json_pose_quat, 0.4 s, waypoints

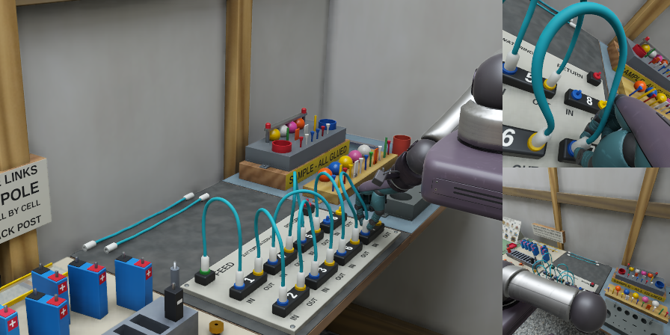R 342 -119 62, 7 -2 -100, 94 -34 7, 1, tips 16 37 124, 16 60 125, 7 45 63, -10 43 56, -22 41 51. Base. Camera -197 1218 714, 51 -79 -35, -83 -55 3
{"arm": {"position": [0.342, -0.119, 0.062], "rotation": [0.028, 0.819, 0.573, 0.023], "gripper": 0.001, "thumb": [0.016, 0.037, 0.124], "index": [0.016, 0.060, 0.125], "middle": [0.007, 0.045, 0.063], "ring": [-0.010, 0.043, 0.056], "little": [-0.022, 0.041, 0.051]}, "base": [0.000, 0.000, 0.000]}

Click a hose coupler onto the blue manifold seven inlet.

{"arm": {"position": [0.342, -0.119, 0.068], "rotation": [0.025, 0.820, 0.572, 0.018], "gripper": 0.000, "thumb": [0.017, 0.052, 0.119], "index": [0.019, 0.043, 0.119], "middle": [0.006, 0.045, 0.062], "ring": [-0.010, 0.044, 0.055]}}
